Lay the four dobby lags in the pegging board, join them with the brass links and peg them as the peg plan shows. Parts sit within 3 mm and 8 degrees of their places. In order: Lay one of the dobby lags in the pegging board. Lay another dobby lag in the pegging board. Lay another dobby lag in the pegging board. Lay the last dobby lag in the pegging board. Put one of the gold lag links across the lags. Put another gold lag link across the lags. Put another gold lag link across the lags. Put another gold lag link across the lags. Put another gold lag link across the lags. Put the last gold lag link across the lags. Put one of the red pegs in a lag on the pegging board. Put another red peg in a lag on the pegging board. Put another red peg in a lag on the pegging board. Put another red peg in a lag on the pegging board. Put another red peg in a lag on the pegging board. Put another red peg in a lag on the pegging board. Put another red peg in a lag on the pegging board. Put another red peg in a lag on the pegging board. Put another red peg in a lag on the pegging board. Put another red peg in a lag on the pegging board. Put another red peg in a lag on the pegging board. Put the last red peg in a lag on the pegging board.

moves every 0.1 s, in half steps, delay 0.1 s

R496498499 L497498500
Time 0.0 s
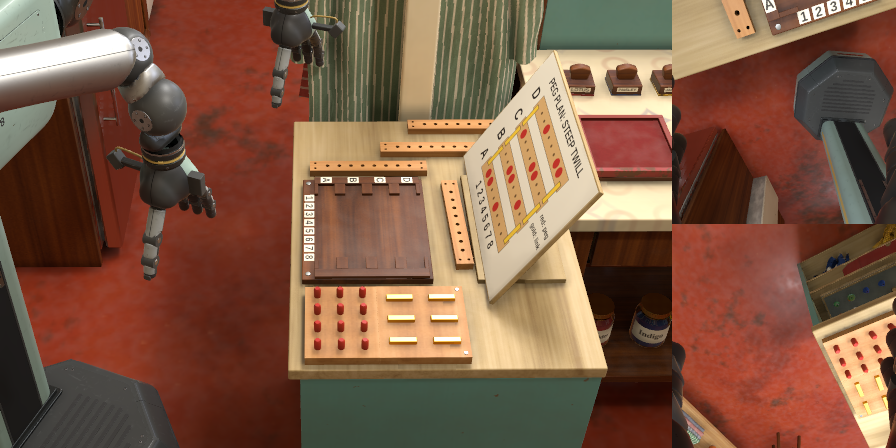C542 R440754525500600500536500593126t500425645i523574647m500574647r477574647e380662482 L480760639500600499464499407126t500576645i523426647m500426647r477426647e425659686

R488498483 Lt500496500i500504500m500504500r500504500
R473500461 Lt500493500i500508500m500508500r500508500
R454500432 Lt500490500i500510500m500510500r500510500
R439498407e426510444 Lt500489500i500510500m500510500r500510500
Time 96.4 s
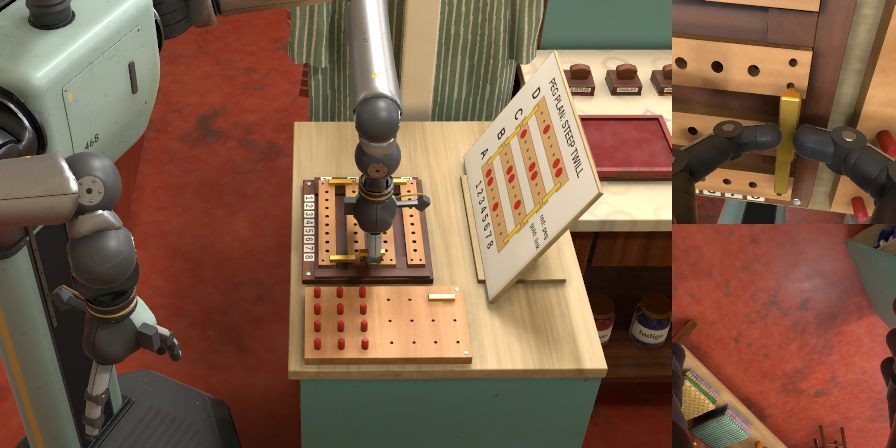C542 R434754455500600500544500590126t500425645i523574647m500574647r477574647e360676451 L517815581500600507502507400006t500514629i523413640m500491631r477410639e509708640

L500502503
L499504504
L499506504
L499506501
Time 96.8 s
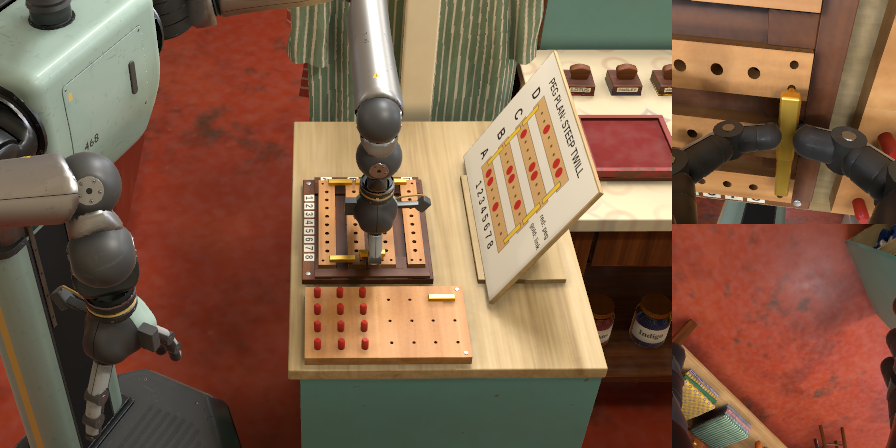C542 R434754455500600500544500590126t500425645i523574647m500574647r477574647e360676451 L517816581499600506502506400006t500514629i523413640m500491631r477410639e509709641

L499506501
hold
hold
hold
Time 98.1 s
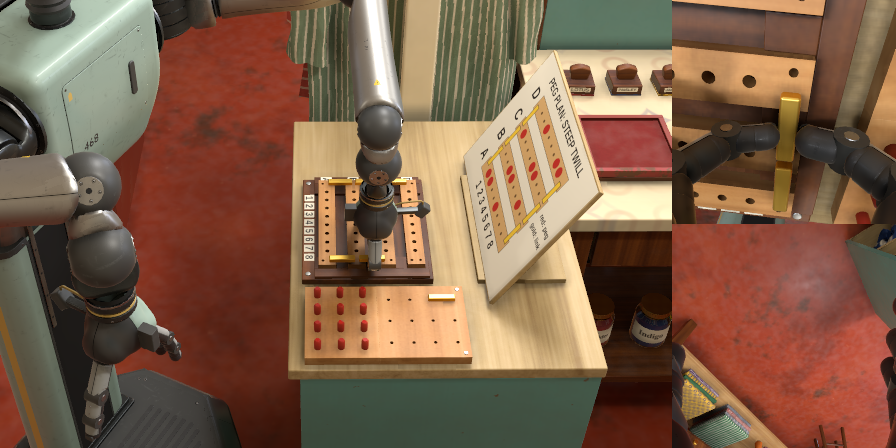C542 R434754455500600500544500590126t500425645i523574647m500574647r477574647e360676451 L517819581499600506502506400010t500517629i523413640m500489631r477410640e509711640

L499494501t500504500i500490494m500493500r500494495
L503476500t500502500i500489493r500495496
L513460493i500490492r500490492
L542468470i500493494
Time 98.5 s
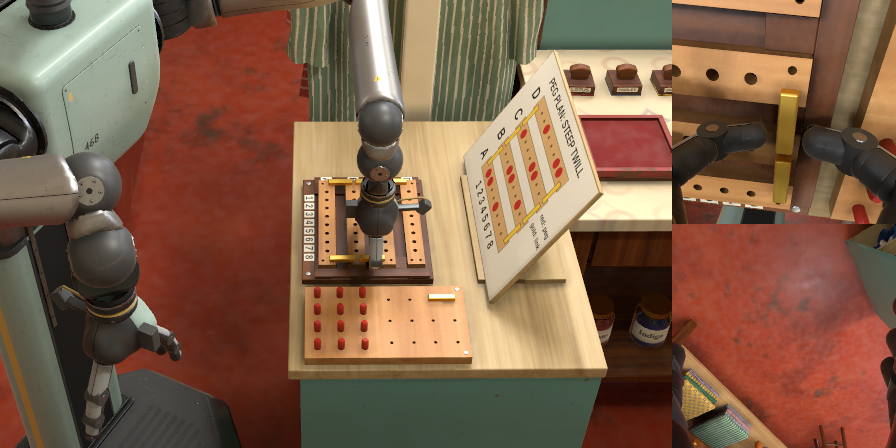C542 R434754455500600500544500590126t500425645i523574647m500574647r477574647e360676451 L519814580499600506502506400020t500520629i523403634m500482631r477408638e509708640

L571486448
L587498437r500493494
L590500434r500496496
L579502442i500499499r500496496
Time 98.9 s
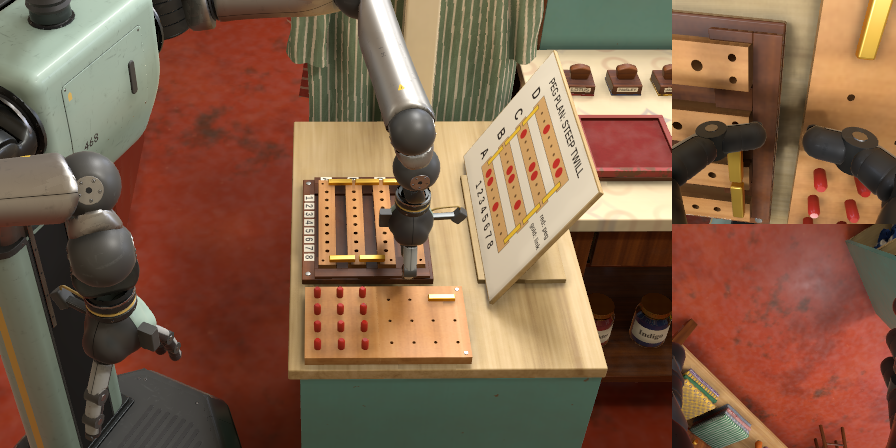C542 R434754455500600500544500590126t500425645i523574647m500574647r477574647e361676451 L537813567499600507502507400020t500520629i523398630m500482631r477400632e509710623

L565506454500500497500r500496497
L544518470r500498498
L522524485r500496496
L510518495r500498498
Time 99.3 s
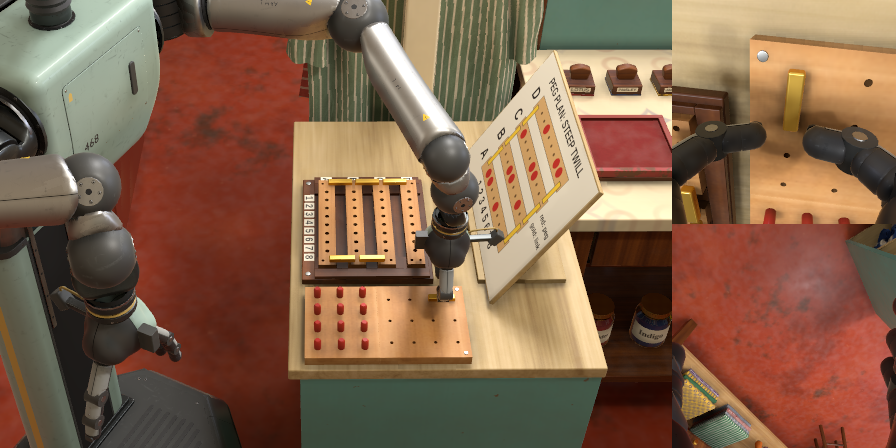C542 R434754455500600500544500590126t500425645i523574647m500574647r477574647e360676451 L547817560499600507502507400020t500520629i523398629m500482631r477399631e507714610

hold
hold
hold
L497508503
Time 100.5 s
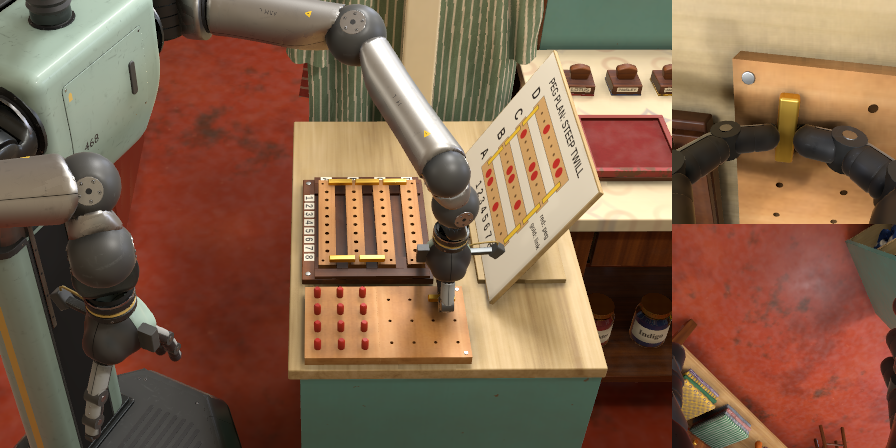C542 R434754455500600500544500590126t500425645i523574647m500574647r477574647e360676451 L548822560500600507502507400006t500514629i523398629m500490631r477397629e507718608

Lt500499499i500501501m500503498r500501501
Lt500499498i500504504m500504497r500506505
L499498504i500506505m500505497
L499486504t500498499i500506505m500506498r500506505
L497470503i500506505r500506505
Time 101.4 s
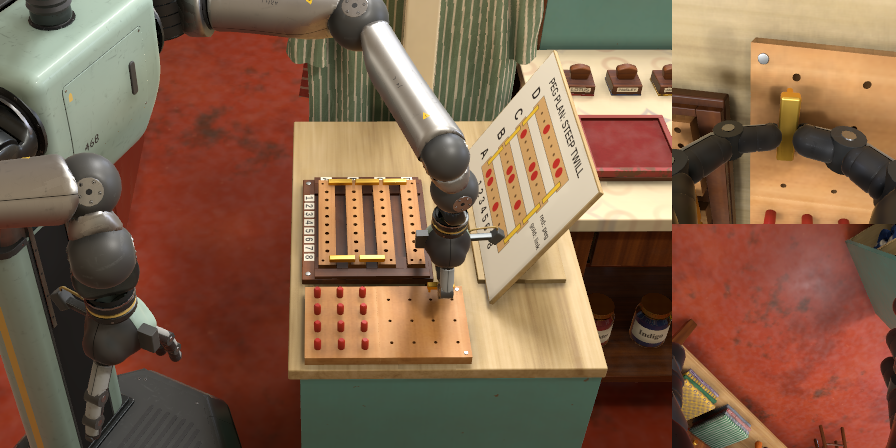C542 R434754455500600501544500590126t500425645i523574647m500574647r477574647e360676451 L545813562500600507502507400006t500515629i523409638m500491631r477409638e508710618

L438498587i500502501r500501501
L444502577i500504503r500502501
L461510551
L477516528i500504502r500499499
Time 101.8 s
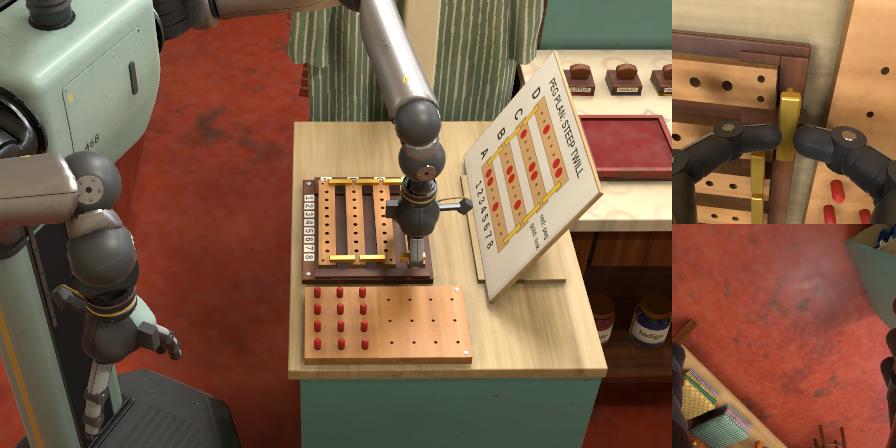C542 R434754455500600500544500590126t500425645i523574647m500574647r477574647e360676451 L533813579500600506502506400006t500514629i523410639m500491631r477410639e509708637

L489512512i500501500r500501500
Lr500502501
Li500501500
hold
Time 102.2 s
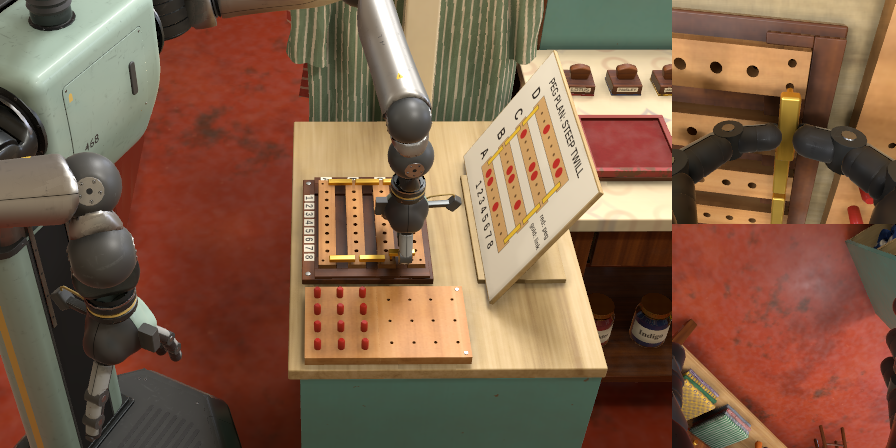C542 R434754455500600500544500590126t500425645i523574647m500574647r477574647e360676451 L531815581500600507502507400006t500514629i523412640m500491631r477412640e509709638

hold
L500500503
L500502503499500501500
L499504501
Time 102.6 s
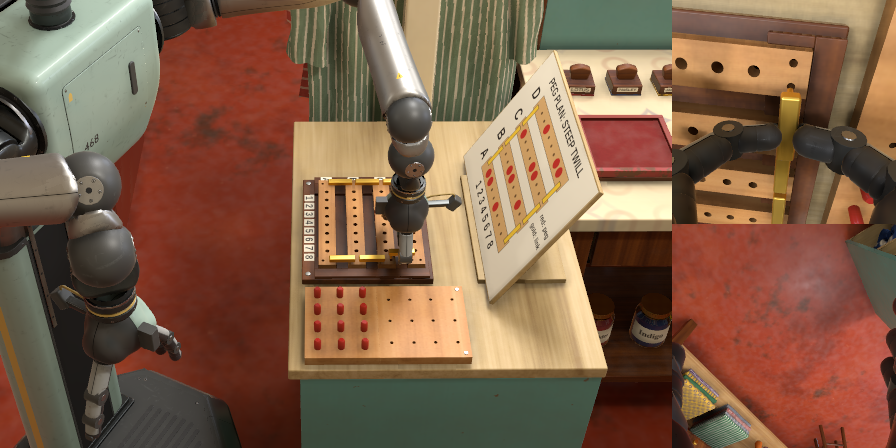C542 R434754455500600500544500590126t500425645i523574647m500574647r477574647e360676451 L531815581500600507502507400006t500514629i523414641m500491631r477413640e509709639

L499504501
L499506501
L499506501
hold
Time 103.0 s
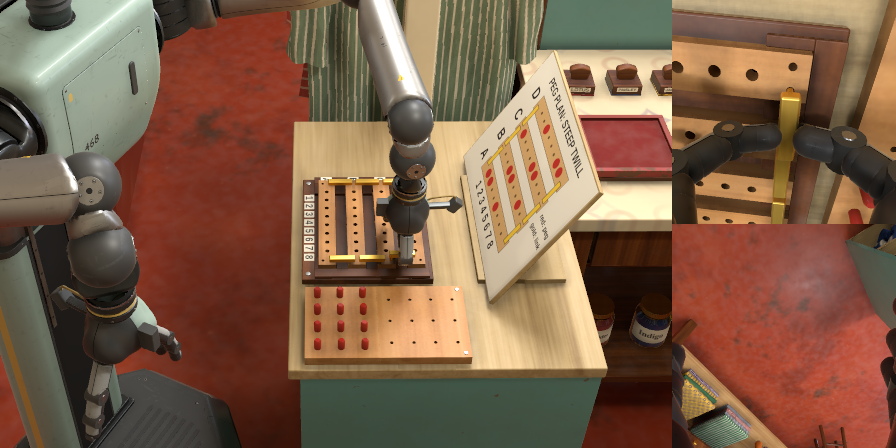C542 R434754455500600500544500590126t500425645i523574647m500574647r477574647e360676451 L531816581499600506502506400006t500514629i523414641m500491631r477413640e509710638

hold
hold
L497502503499500499500
L497506503t500498499m500503498
L499508504t500499499m500501499
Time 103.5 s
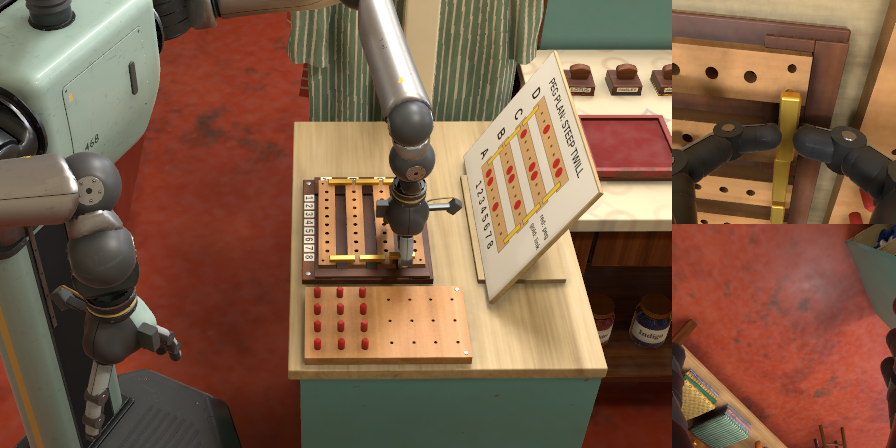C542 R434754455500600500544500590126t500425645i523574647m500574647r477574647e360676451 L531817581500600506502506400006t500514629i523414641m500491631r477413640e509710639

L500508503t500501500m500499500
hold
L499500501t500502500m500499500
Lt500503500i500497498m500497500r500497498
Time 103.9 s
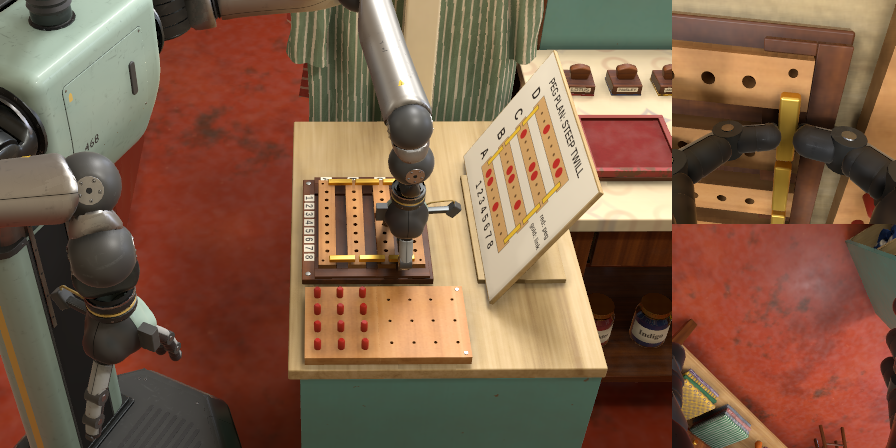C542 R434754455500600500544500590126t500425645i523574647m500574647r477574647e360676451 L531819582500600506502506400007t500515629i523414641m500490631r477413640e509711639

Lt500505500i500491494m500493500r500491494
Lt500505500i500487492m500492500r500489492
L499494501t500503500i500488492r500489492
L499474501i500492494r500492494
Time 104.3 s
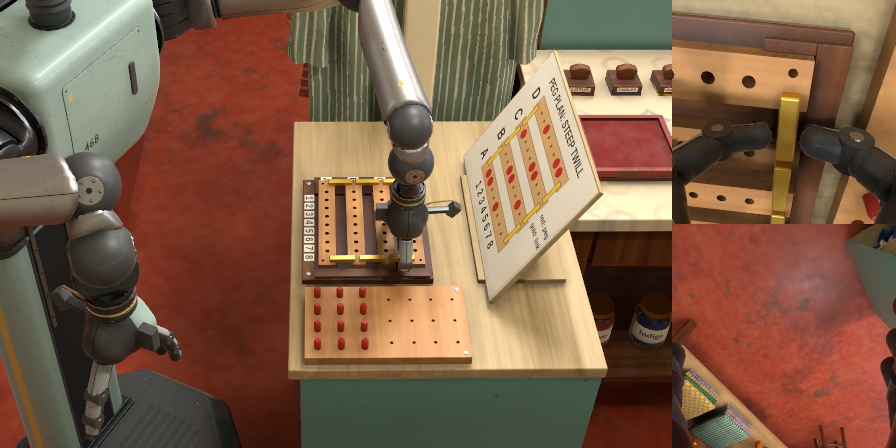C542 R434754455500600500544500590126t500425645i523574647m500574647r477574647e360676451 L531819582500600506502506400019t500520629i523402633m500483631r477403634e509711639

L499452501i500496497r500495496
L499446501i500496496
L497452503i500496496
L497472503i500498498r500498498
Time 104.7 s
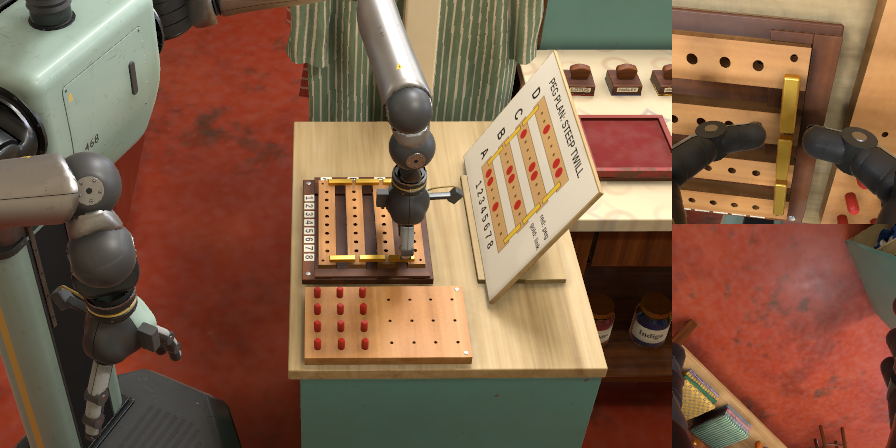C542 R434754455500600500544500590126t500425645i523574647m500574647r477574647e360676451 L531808582500600505502505400021t500520629i523398630m500482631r477400631e509706641

L500490503
hold
hold
hold
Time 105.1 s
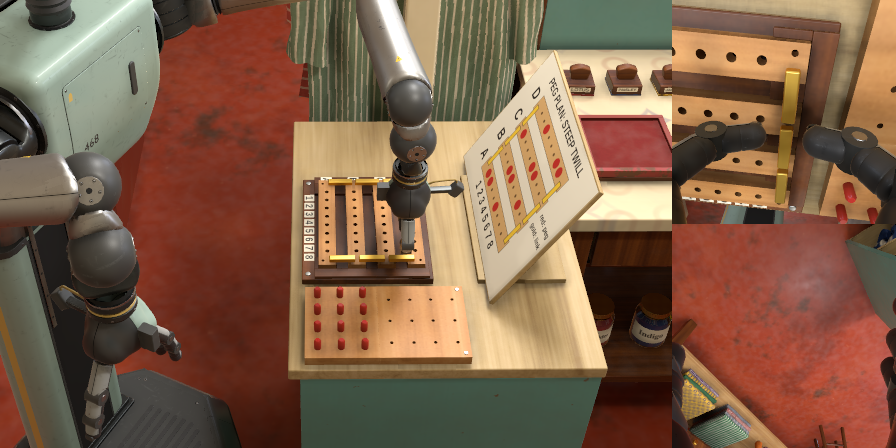C542 R434754455500600500544500590126t500425645i523574647m500574647r477574647e360676451 L531807582500600506502506400021t500520629i523397629m500482631r477400631e508705641

Lt500506507m500494506
Lt500523516m500477515
Lt500541517m500457516
L499498501t500546510m500452509r500497497
hold
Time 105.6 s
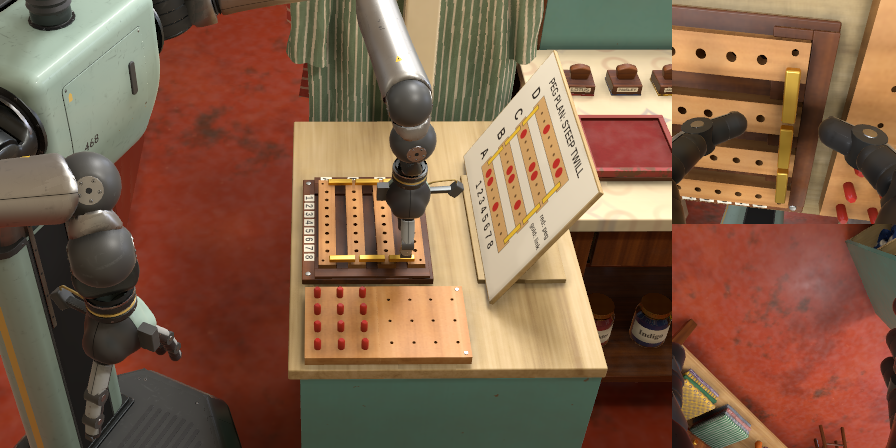C542 R434754455500600500544500590126t500425645i523574647m500574647r477574647e360676451 L531807582500600506502506400075t500545646i523397629m500452648r477400631e508705641

Lt500520498m500482498
Lt500512498
hold
Lt500503499
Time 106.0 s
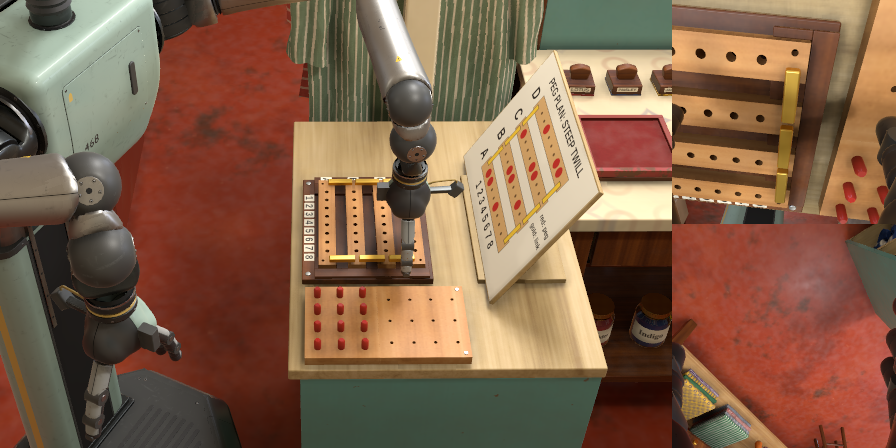C542 R434754455500600500544500590126t500425645i523574647m500574647r477574647e360676451 L531807582500600506502506400126t500574646i523397629m500426647r477400631e508705641

L497498500500498500500t500499499m500502500r500498498
L491498497500492500500t500495499m500506500
L486500495500486500500t500492500m500509500
L483500495500482500500t500490500m500510500r500497497
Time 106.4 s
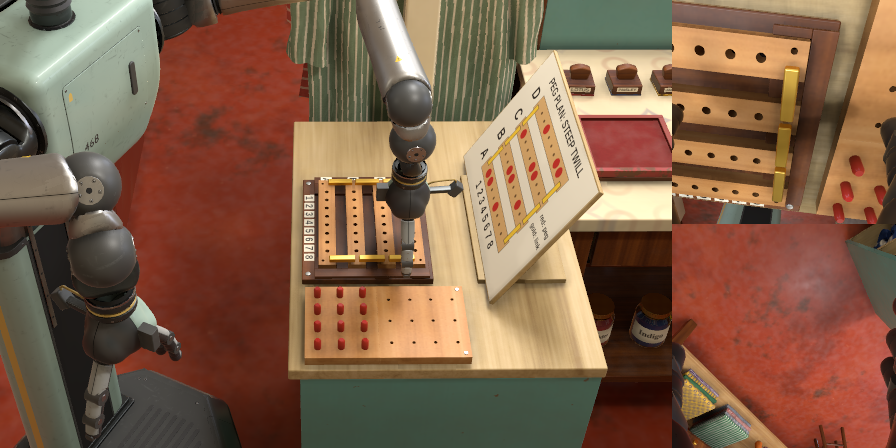C542 R434754455500600500544500590126t500425645i523574647m500574647r477574647e360676451 L530807581499600506507506400124t500572645i523397629m500430647r477400632e509705640

L481498493500480500500t500489500m500510500
L481498493499480499500t500491500m500511500
L481498493499480499500t500493500m500511500
L481498493500480500500t500494500m500511500e501500493
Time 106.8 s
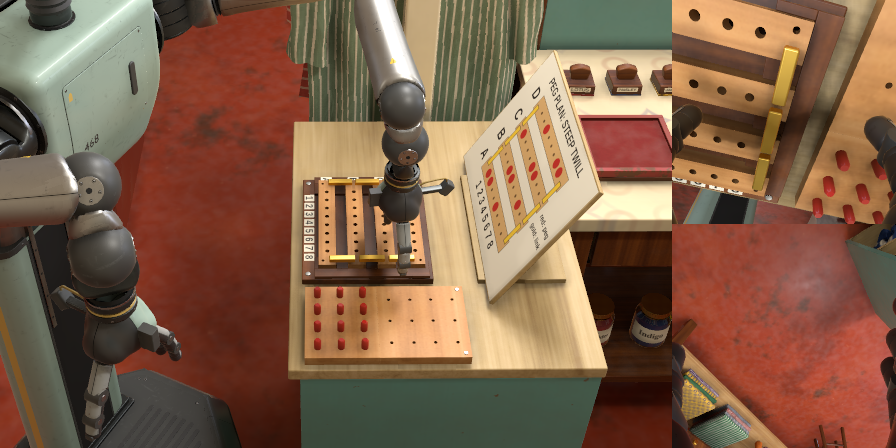C542 R434754455500600500544500590126t500425645i523574647m500574647r477574647e360676451 L526807579499600505521505402100t500561645i523397629m500443647r477401632e509706641

L481498493500480500500t500494500m500511500e500488486
L481500493500480500500t500493499m500512500e498482484
L481498493500480500500t500492499m500512500
L481498493500480500500t500492499m500512500
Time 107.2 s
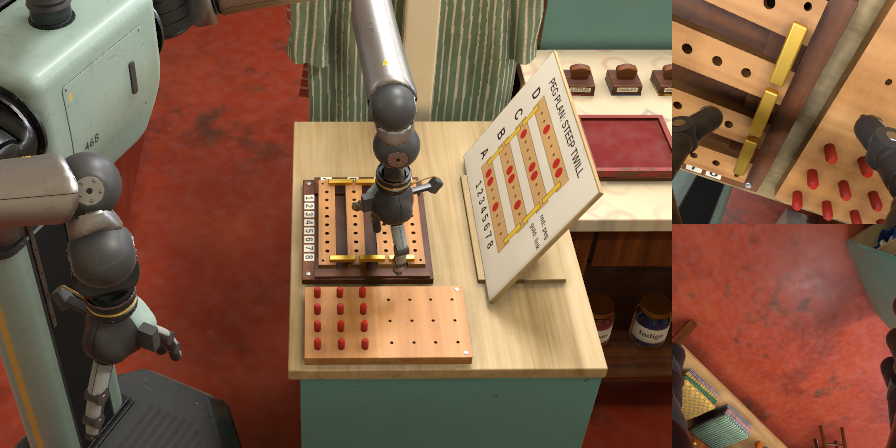C542 R434754455500600500544500590126t500425645i523574647m500574647r477574647e360676451 L522807577498600505536505407080t500554645i523397629m500456647r477401632e509704638

L481498493500480500500t500492500m500512500
L481500493500480500500t500491500m500512500
L481500493499480499500t500491500m500512500
L480498492499480499500t500491500m500512500
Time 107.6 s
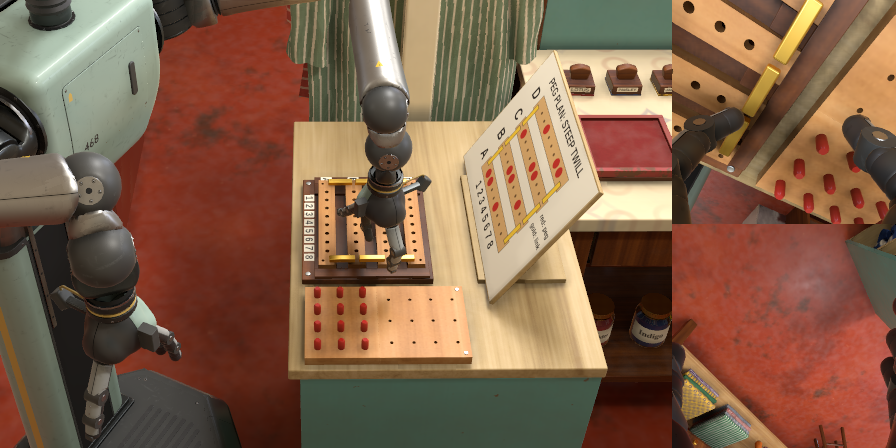C542 R434754455500600500544500590126t500425645i523574647m500574647r477574647e360676451 L518807575497600505550505414058t500545645i523397629m500470647r477401632e509705638

L481498493500480500500t500490500m500506500
L480498492500480500500t500489500m500506500
L481498493500480500500t500488500
L481500493500480500500t500488500
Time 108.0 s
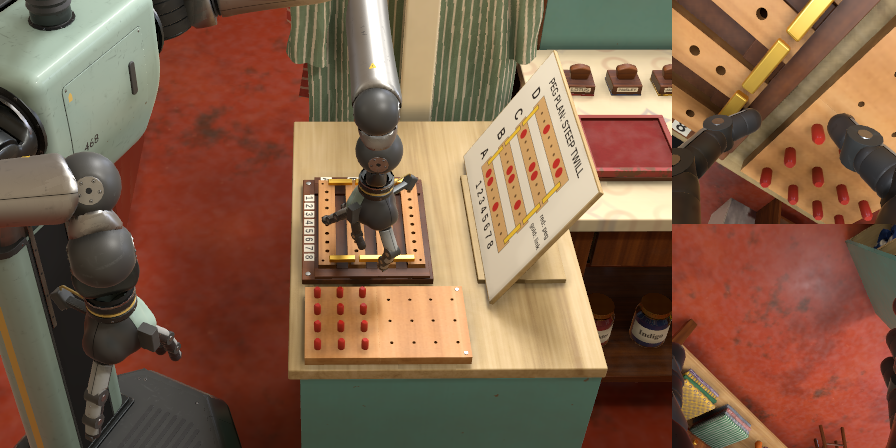C542 R434754455500600500544500590126t500425645i523574647m500574647r477574647e360676451 L514807573497600504563505423038t500535645i523397629m500479647r477401632e509706637

L481500493499480499500t500488500
L481498493499480499500t500498499i500501501m500505498r500497498e500492492
L483498495500480500500t500499500i500499500m500500499r500497497e498480484
L481498493500480500500t500498500m500499500r500497497e498486484
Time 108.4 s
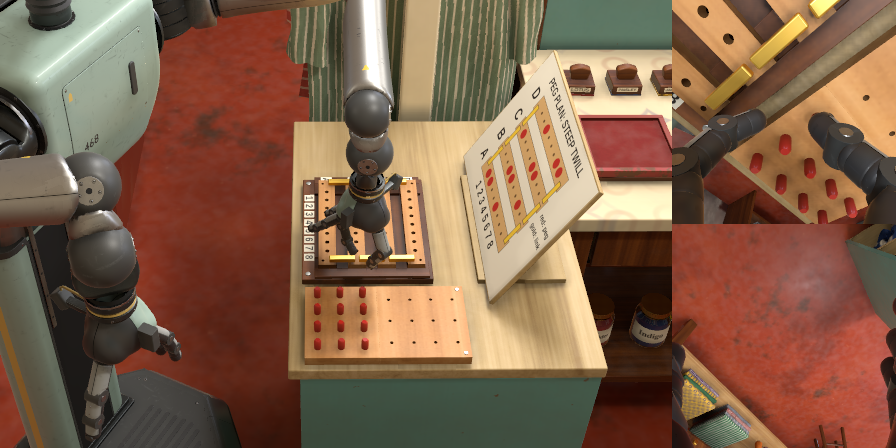C542 R434754455500600500544500590126t500425645i523574647m500574647r477574647e361676451 L511807571497600503575504434024t500525645i523398629m500483646r477400631e509704635

L481500493500480500500t500498500i500501500m500501500
L480498492500480500500t500495499i500503503m500506499r500503502
L481498493500480500500t500499500i500499499m500499500r500499499
L481498493499480499500m500499500r500499499
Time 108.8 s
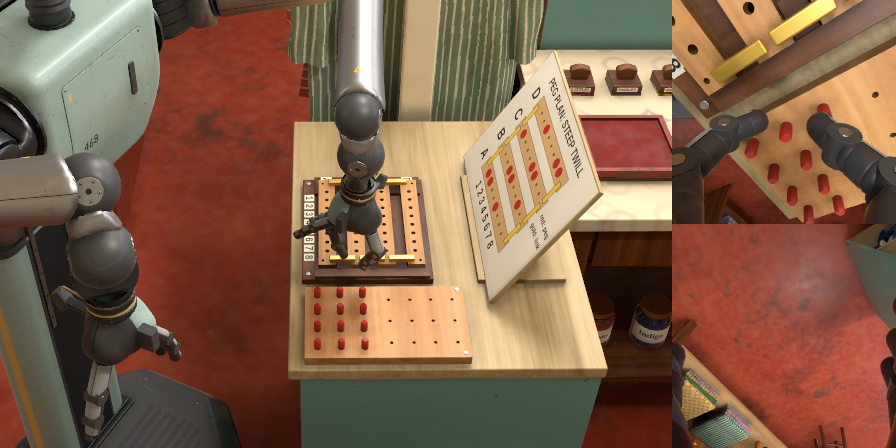C542 R434754455500600500544500590126t500425645i523574647m500574647r477574647e360676451 L507807569496600503584505446020t500523645i523401632m500485646r477400631e509705634

L481500493499480499500t500498500m500496501
L481500493500480500500
L481498493500480500500t500498500
L481498493500480500500
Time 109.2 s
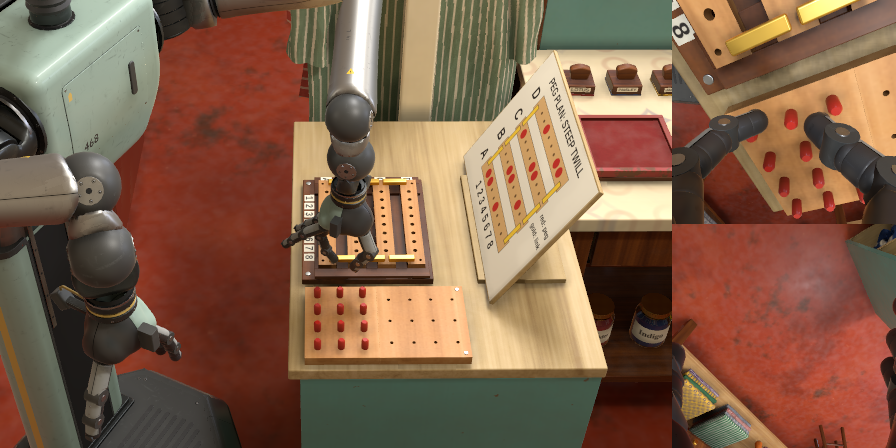C542 R434754455500600500544500590126t500425645i523574647m500574647r477574647e360676451 L503807567496600502591504460022t500521645i523399631m500482646r477398629e509706633

L481500493500480500500
L481498493499480499500
L481498493499480499500
L481498493500480500500
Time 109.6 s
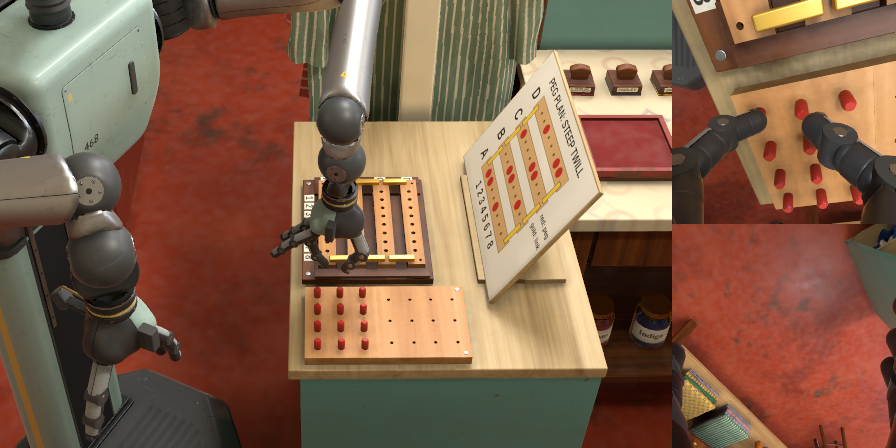C542 R434754455500600500544500590126t500425645i523574647m500574647r477574647e361676451 L499807565497600501597503474022t500521645i523399631m500481646r477398629e509707631

L481500493500480500500e498488484
L481500493500480500500e497476483
L481502493500480500500e498490484
L481510493500480500500
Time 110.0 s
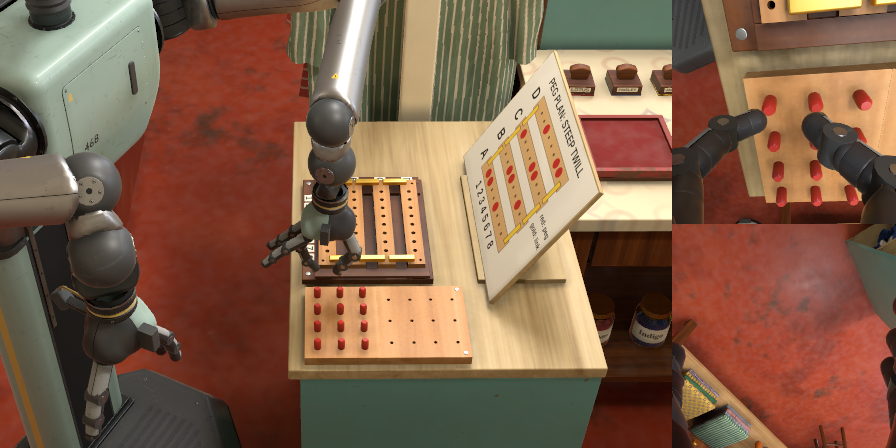C542 R434754455500600500544500590126t500425645i523574647m500574647r477574647e361676451 L495807563496600501599504490022t500521645i523399631m500481646r477398629e509705628

L484518496499482499500
L489524498500488500500
L493526499500494500500
L497518500
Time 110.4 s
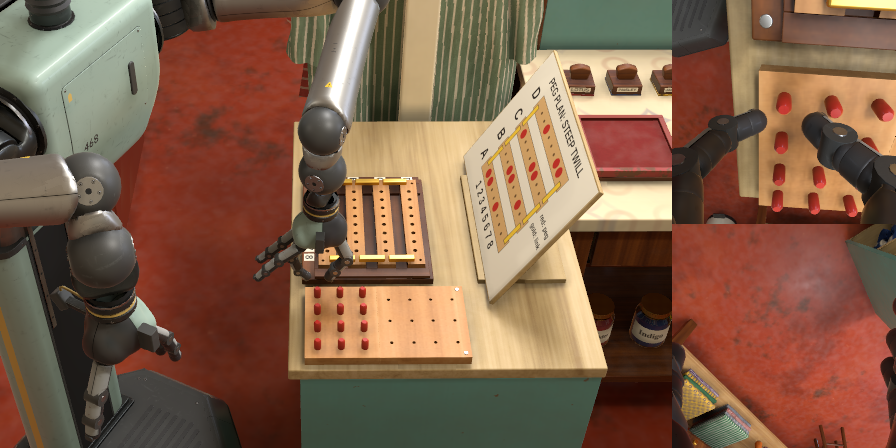C542 R434754455500600500544500590126t500425645i523574647m500574647r477574647e361676451 L492812561497600501600503501022t500521645i523399631m500481646r477398629e509709625

hold
hold
hold
L499506501
L497516500t500499500m500501500
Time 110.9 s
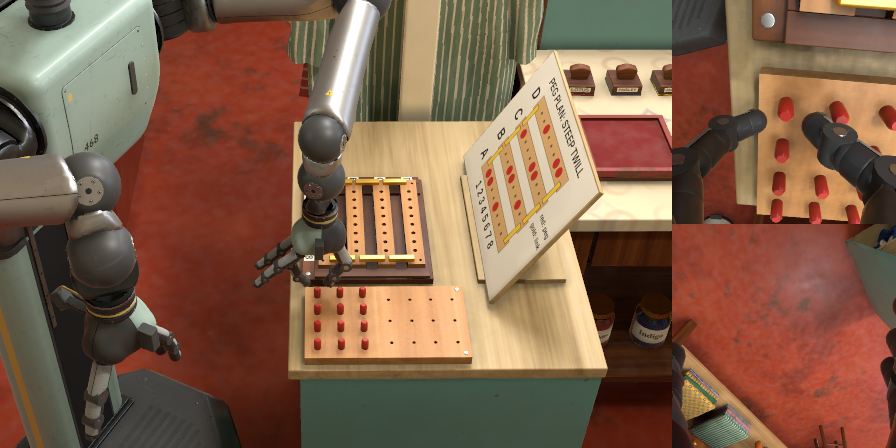C542 R434754455500600500544500590126t500425645i523574647m500574647r477574647e360676451 L492814561497600500600503502022t500521645i523399631m500481646r477398629e509710625

L497520500t500496500m500505500
L499518501
L500510503t500496500m500505500
Lt500496500m500505500
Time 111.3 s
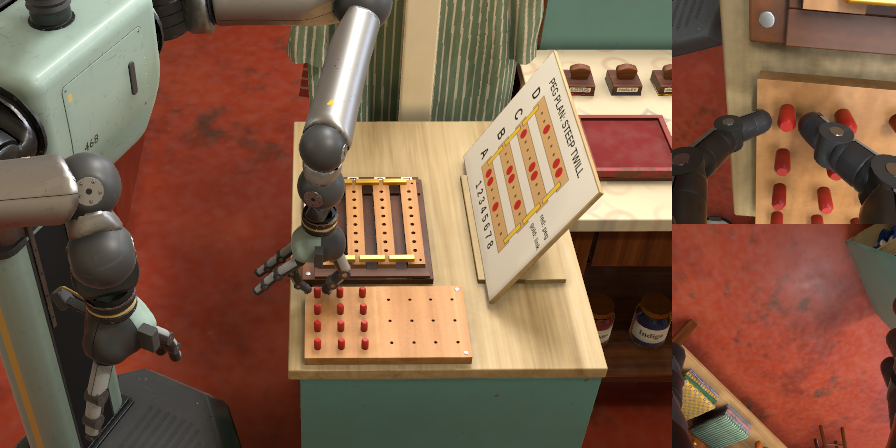C542 R434754455500600500544500590126t500425645i523574647m500574647r477574647e361676451 L492818561497600500600503502014t500517645i523399631m500486646r477398629e509712624

Lt500496500m500505500
Lt500496500m500505500
Lt500499500m500502499
L499498501t500498499i500501500m500504498r500503503
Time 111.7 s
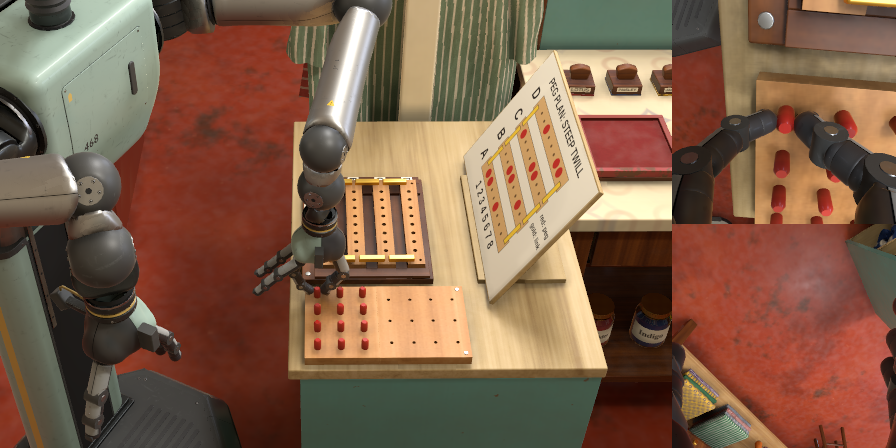C542 R434754455500600500544500590126t500425645i523574647m500574647r477574647e360676451 L492818561497600500600503502009t500515645i523399631m500488647r477398629e509712624

L499486501t500497499i500502502m500506498r500504503
L499472504i500502502r500505504
L502458507500498500500i500501501r500506505
L508454515
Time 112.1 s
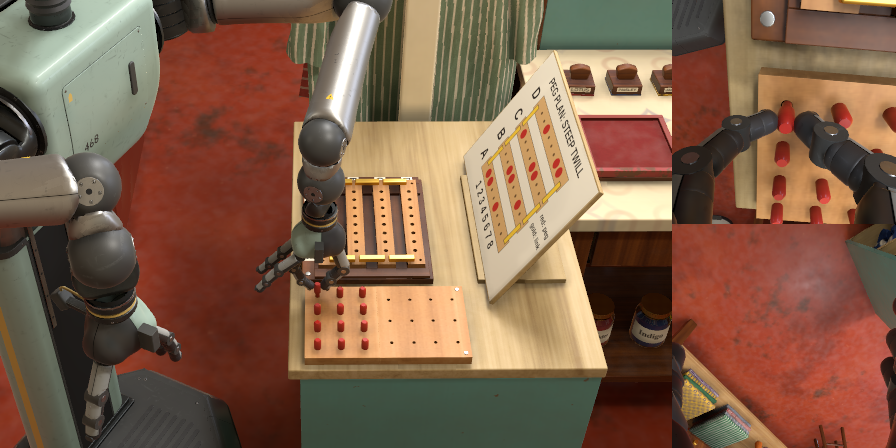C542 R434754455500600500544500590126t500425645i523574647m500574647r477574647e361676451 L492813561497600500600503502009t500515645i523402633m500489647r477403633e509709626

L530468542e500476547
L553484569m500505498r500503502e499484574
L565496586e496492586
L569500593e491496591
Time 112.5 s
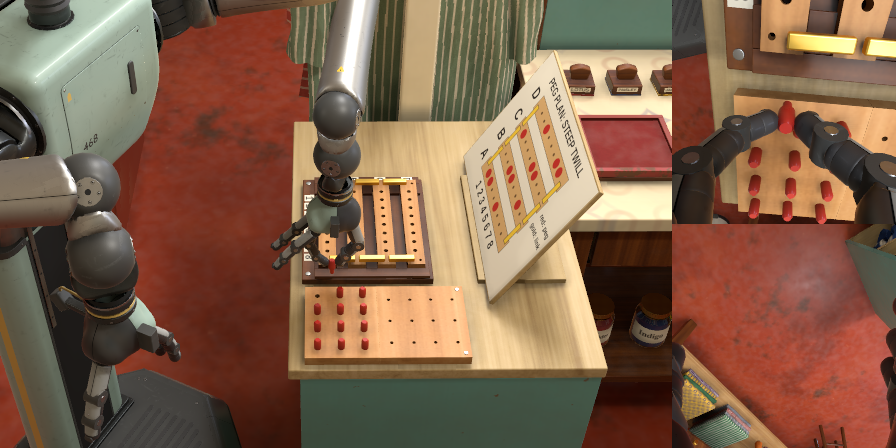C542 R434754455500600501544500590126t500425645i523574647m500574647r477574647e361676451 L502808574497600500600503502009t500515645i523402634m500489647r477407636e509705640

L571498594e487500587
L569498590500500500500e484502578
L569498590e481500573
L569498590e479500566
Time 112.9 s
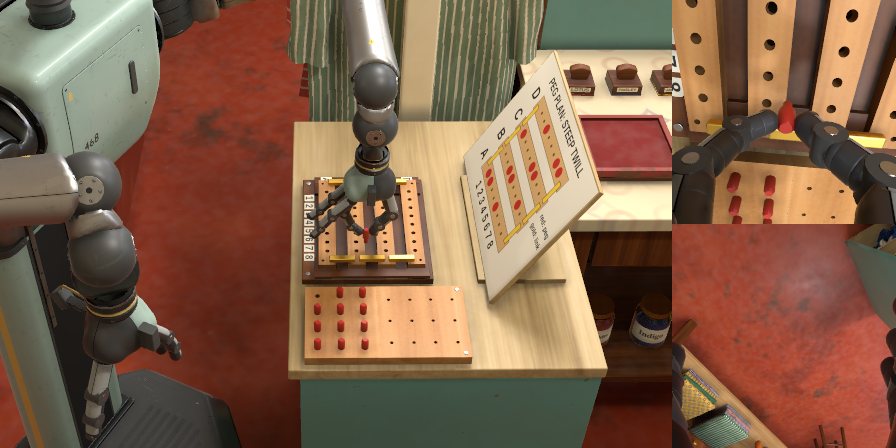C542 R434754455500600500544500590126t500425645i523574647m500574647r477574647e360676451 L518808594496600500600504502009t500515645i523402634m500489647r477407637e505705659

L571498591e479500557
L566498587e482502546
L553500572e487504532
L543502557500500500500e491504522
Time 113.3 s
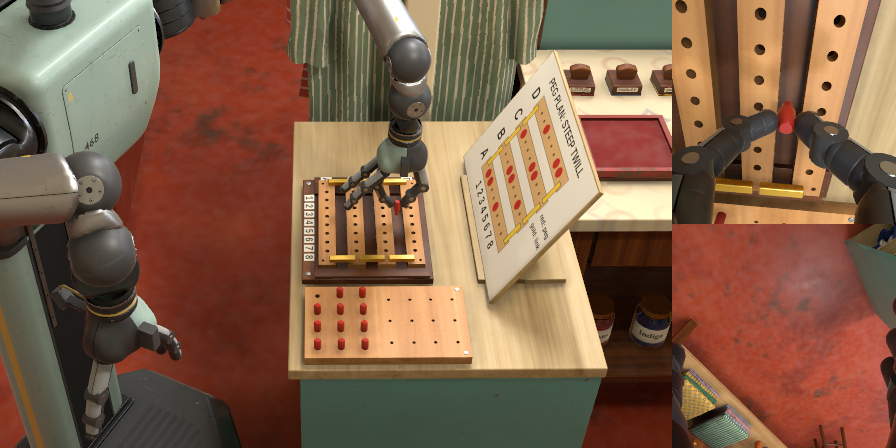C542 R434754455500600500544500590126t500425645i523574647m500574647r477574647e361676451 L532808612497600500600503502009t500515645i523402634m500489647r477407637e500706670

L528510537
L516514521
L506510511
hold
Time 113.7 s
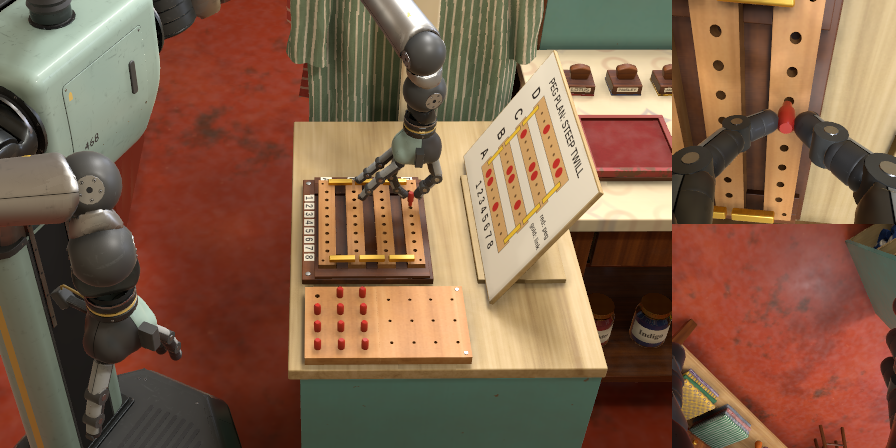C542 R434754455500600500544500590126t500425645i523574647m500574647r477574647e361676451 L537811618496600500600504502009t500515645i523402634m500489647r477407637e499707672

hold
hold
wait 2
L499498499
hold
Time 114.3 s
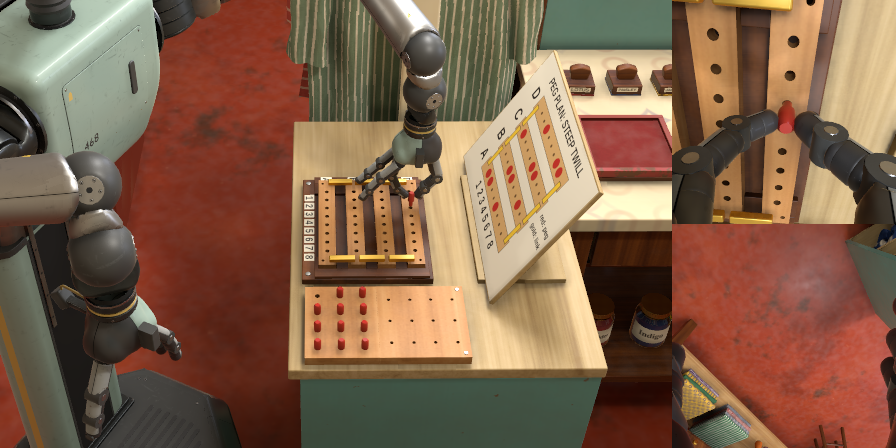C542 R434754455500600500544500590126t500425645i523574647m500574647r477574647e361676451 L537811618497600500600503502009t500515645i523402634m500489647r477407637e499707672

hold
hold
L497500500
L497502497503500503500
L498504496
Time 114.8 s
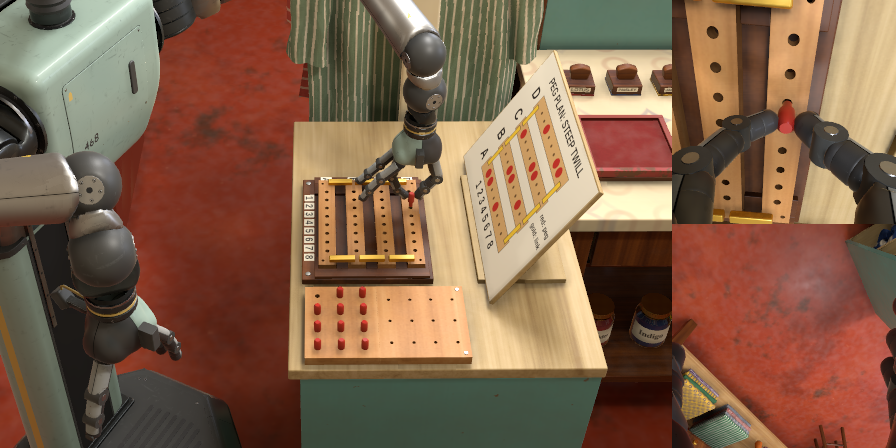C542 R434754455500600500544500590126t500425645i523574647m500574647r477574647e361676451 L537811618496600501600504502009t500515645i523402634m500489647r477407637e500707671

L499504499
L499504501
L499504501
L499504501
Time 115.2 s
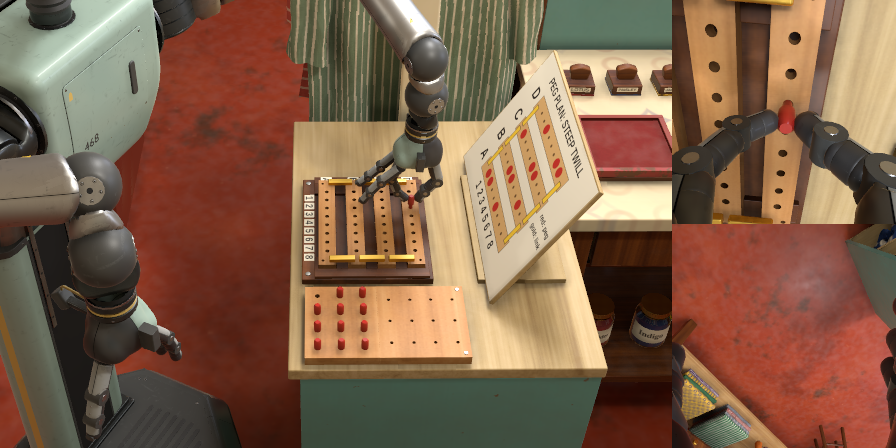C542 R434754455500600500544500590126t500425645i523574647m500574647r477574647e361676451 L537812618495600501600505502009t500515645i523402634m500489647r477407637e501708670

hold
hold
L497498500
hold
